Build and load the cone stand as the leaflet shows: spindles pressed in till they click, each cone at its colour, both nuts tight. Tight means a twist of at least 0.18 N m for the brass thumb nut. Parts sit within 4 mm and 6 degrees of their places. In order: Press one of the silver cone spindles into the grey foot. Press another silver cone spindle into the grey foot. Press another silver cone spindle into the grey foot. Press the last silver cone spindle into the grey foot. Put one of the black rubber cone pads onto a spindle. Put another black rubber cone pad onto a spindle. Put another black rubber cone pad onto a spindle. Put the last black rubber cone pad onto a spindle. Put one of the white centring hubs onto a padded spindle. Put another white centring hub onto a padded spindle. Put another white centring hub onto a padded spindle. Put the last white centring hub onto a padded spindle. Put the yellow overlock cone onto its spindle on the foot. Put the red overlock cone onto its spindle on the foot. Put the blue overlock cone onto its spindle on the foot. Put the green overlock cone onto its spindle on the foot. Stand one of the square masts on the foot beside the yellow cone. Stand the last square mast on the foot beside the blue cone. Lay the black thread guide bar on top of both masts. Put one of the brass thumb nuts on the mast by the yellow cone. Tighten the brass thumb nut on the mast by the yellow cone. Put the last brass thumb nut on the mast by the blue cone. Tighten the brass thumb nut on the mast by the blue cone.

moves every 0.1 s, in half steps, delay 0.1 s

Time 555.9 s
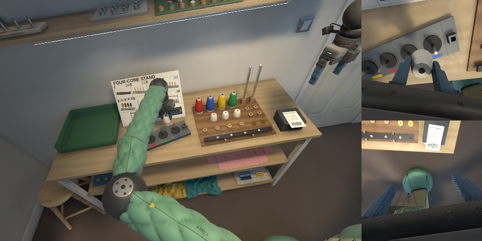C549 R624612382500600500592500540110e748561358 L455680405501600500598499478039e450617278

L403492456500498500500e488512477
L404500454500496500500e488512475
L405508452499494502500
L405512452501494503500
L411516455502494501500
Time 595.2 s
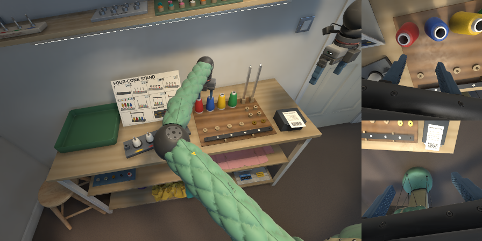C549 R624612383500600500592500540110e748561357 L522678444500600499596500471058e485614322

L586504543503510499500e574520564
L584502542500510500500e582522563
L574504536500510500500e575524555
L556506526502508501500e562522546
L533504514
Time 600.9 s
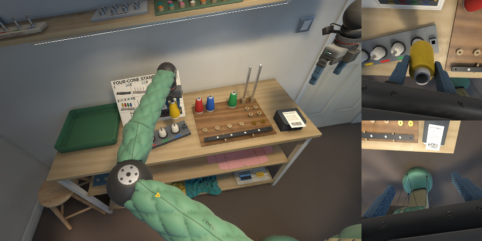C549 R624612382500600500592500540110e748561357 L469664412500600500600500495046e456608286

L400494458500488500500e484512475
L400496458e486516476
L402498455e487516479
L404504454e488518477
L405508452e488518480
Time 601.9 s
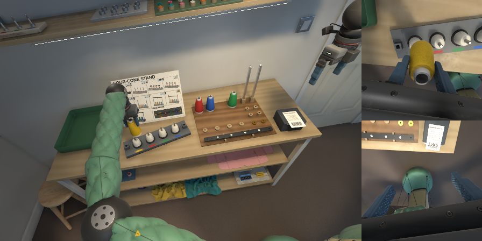C549 R623612382500600500592500540110e748561357 L415671388501600500600499502046e444615263

L485502490
L496498495
hold
hold
hold
hold
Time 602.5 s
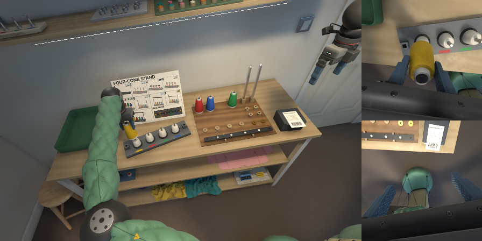C549 R623612382500600500592500540110e748561358 L412672386500600500600500502046e444616263

hold
L507494499
L509494500
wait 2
L503496499
L503504499
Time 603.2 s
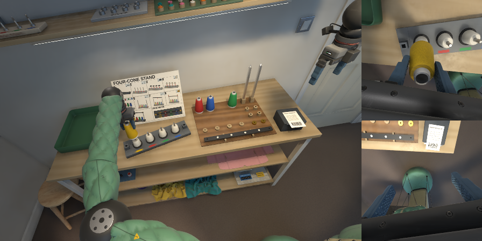C549 R623612382500600500592500540110e748561357 L413672387500600500600500502046e444616263

L501514498
L501520498
L503524499
L504538497
L504550497
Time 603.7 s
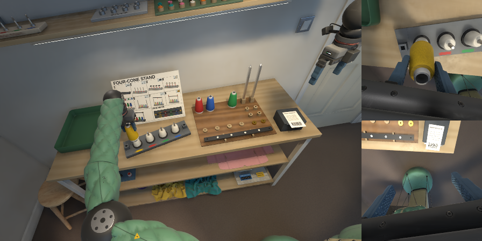C549 R623612382500600500592500540110e748561358 L413678387500600500600500502046e443620263

L503548499e505522521
L503542499
L504528497
L502514496
L501502498
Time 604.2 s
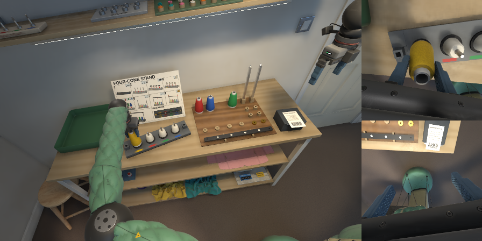C549 R623612382500600500592500540110e748561357 L413691387500600500600500502046e443624263

L503498499
hold
hold
L503496499500500500511
hold
hold
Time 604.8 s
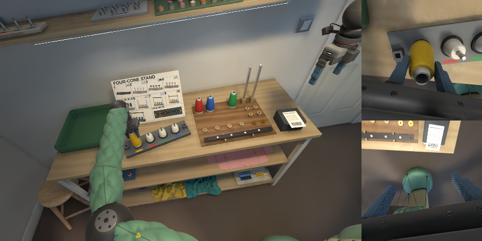C549 R623612382500600500592500540110e748561357 L413691387500600500600500502052e443624263

hold
hold
hold
L502480496
L502462496
L503444499
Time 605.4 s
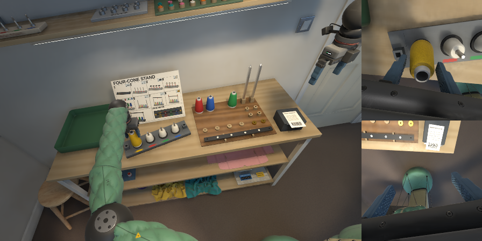C549 R623612382500600500592500540110e748561357 L413688387500600500600500502057e443623263

L504438500e511476522
L511444504e512478525
L523454513
L548462529
L569462545
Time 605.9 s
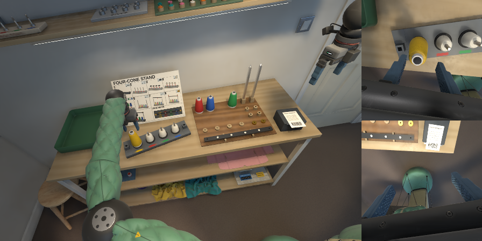C549 R623612382500600500592500540110e748561357 L418675390500600500600500502057e445617265

L580468553e526486560
L586474555499498502500e529488564
L588482556501496503500e529494567
L590490557500496500500e533498569
L590496557500496500500e536500572
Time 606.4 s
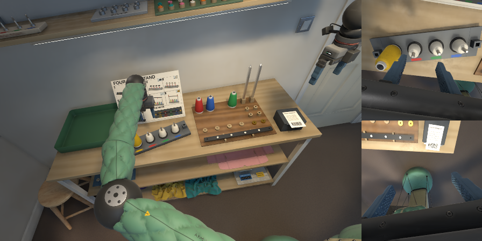C549 R624612382500600500592500540110e748561358 L441669405500600500600500504057e451613278

L590502557500496500500e537504573
L588506556501496498500e538510576
L589508558501496498500e543506574
L590510557500496500500
L588510556502496501500
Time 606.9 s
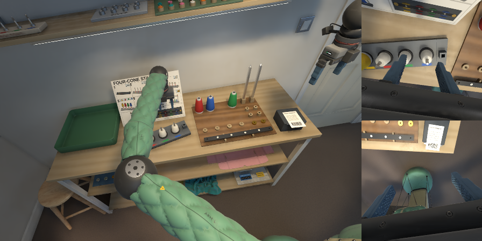C549 R624612382500600500592500540110e748561357 L464672420500600500600500508057e458612291

L586512555502496501500
L587514557500496500500e558514580
L587514557500496500500e563512580
L585514556502496501500e564518579
L584516558e568524579
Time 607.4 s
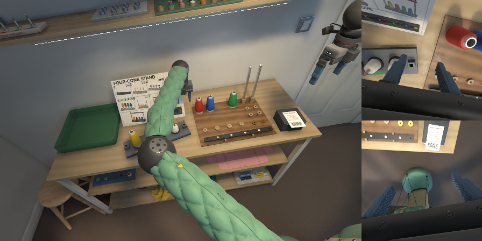C549 R624612383500600500592500540110e748561357 L490677438499600500599501512057e474614312

L581514556501498498500e572524576
L570512548
L554508534
L533504518
L517500507
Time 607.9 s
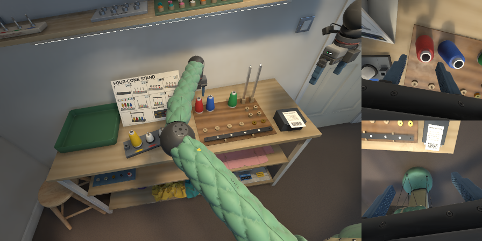C549 R624612383500600500592500540110e748561357 L507680450500600500599500513057e485616323

L502498501
hold
L499498497
hold
hold
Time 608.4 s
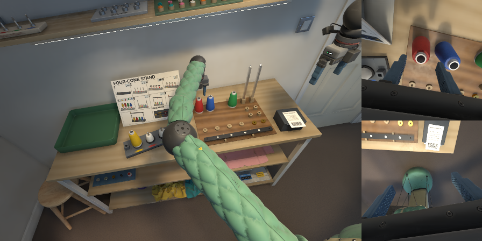C549 R624612383500600500592500540110e748561357 L509681451500600500599500513057e487617325

hold
L498496495
L495498493
hold
hold
hold
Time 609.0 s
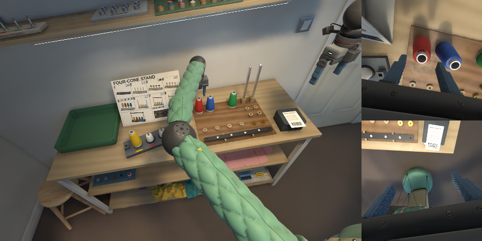C549 R624612383500600500592500540110e748561357 L508681450500600500599500513057e487617324

L499512497
L499532497
L499552497e516534520
L498560499
L499550497
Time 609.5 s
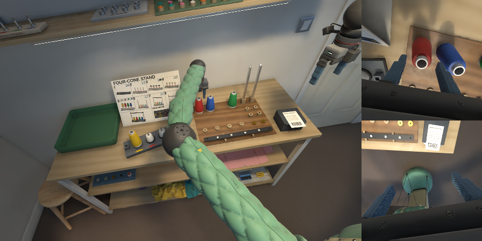C549 R624612383500600500592500540110e748561357 L508690450500600500599500513057e487622325

L499532497
L499512497
hold
hold
L500496496500500500460
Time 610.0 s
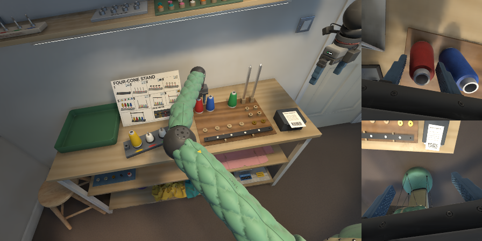C549 R624612383500600500592500540110e748561357 L508696450500600500599500513057e486624325

L499498497500500500460
L499498497500500500460
L499496497500500500460
L500496496500500500490
L500496496500500500490
L499496497500500500490
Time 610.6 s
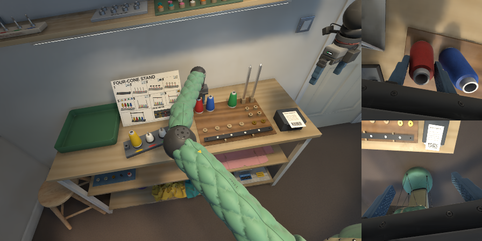C549 R624612383500600500592500540110e748561357 L508696450500600500599500513046e486624325

hold
hold
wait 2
L497486494
L490474490
L472464476
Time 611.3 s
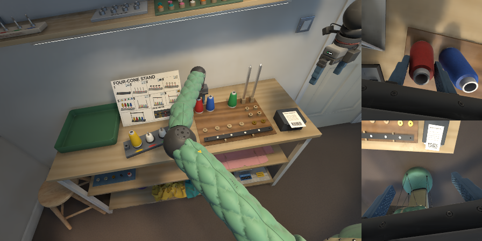C549 R624612383500600500592500540110e748561357 L508695450500600500599500513046e486623325

L456458460e476488478
L439452448e467480465
L428448440e460482457
L423450437500498500500e457488453
L425452438500496500500e461492455
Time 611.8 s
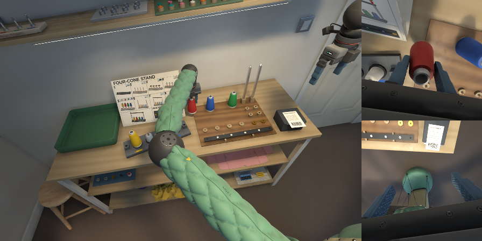C549 R624612382500600500592500540110e748561357 L492683438500600500599500513046e472616310

L424454440500496500500e465490456
L422454439500496500500e466492454
L420458438498496499500e469494453
L418460437498496499500e471496457
L418464438500496500500e473498458
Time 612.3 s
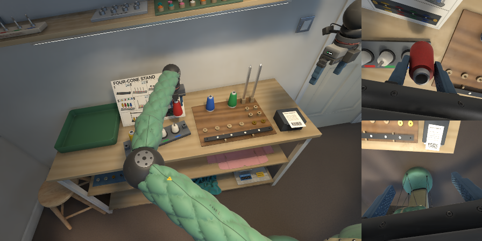C549 R624612383500600500592500540110e748561357 L471672422500600500599500517046e459611292

L418470438500496500500e475500459
L414476436e476502457
L418486438500498500500e477510460
L418498437e477516460
L418510437e478520461
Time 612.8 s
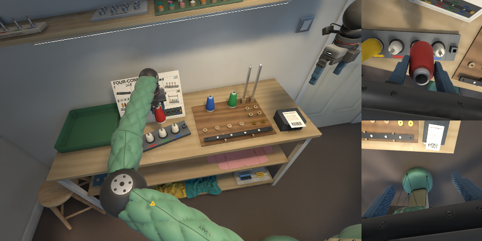C549 R624612382500600500592500540110e748561358 L447667405500600500598500520046e450611275

L432518446e483524472
L448516458e489518483
L471510475
L487504486
hold
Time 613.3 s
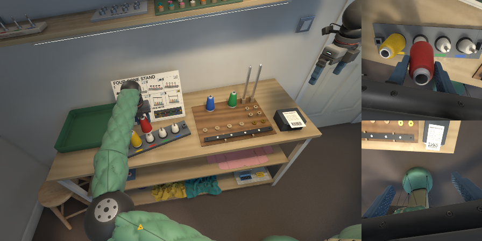C549 R623612382500600500592500540110e748561357 L432672394500600500598500520046e446614267

hold
L503496499
hold
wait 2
L504494500
L506494501
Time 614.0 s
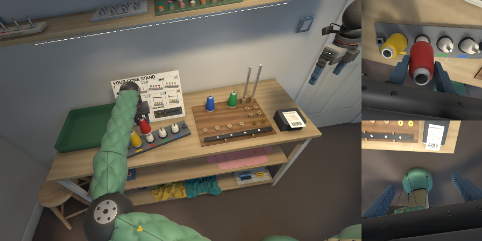C549 R623612382500600500592500540110e748561358 L431672394500600500598500520046e446614267

L506494501
hold
hold
hold
L502506496
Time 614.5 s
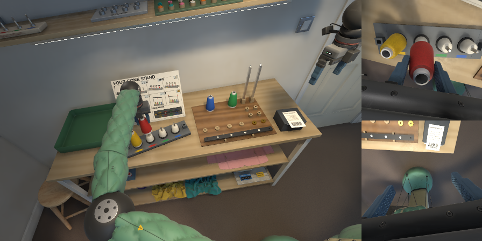C549 R623612382500600500592500540110e748561358 L432672394500600500598500520046e446614267

L502516496
L501522498
L503524499
L503538499
L503548499e505522521
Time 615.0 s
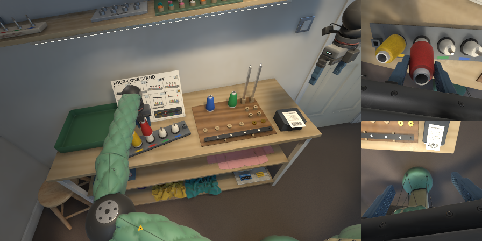C549 R623612382500600500592500540110e748561358 L432680394500600500598500520046e445618267

L501550498
L504540497
L504528497
L501516498
L501504498
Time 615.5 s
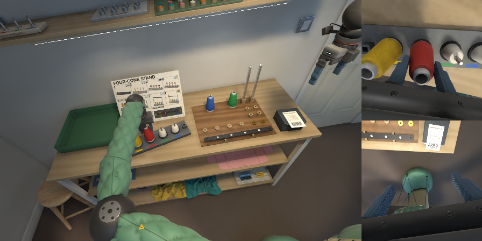C549 R623612382500600500592500540110e748561357 L432691394500600500598500520046e445622267

hold
hold
hold
L503496499500500500511
hold
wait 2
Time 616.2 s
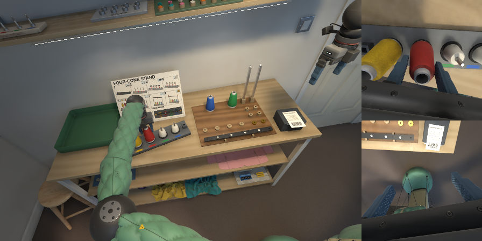C549 R623612382500600500592500540110e748561357 L432691394500600500598500520057e445622268

hold
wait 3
L501480498
L504464497
L504448497e508484518
L503440499e510480519
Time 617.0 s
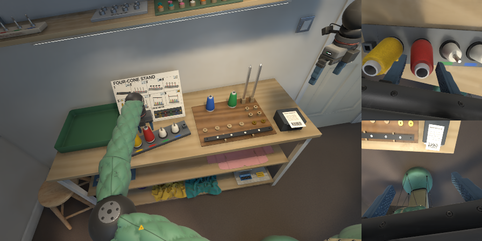C549 R623612382500600500592500540110e748561357 L432685394500600500598500520057e445619267

L511444504e512482525
L522456510
L542458528
L563458544
L579464551e531484568
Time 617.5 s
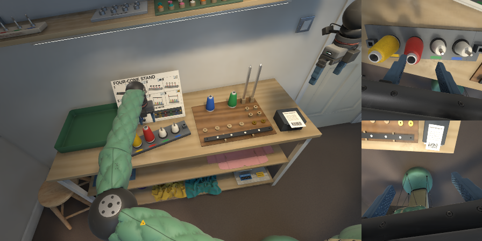C549 R623612382500600500592500540110e748561357 L440673400500600500598500520057e448614273

L586472555e536484568
L590480557e538492571
L589492554e538504576
L591500555e541504575
L587506553500502500500e543504574
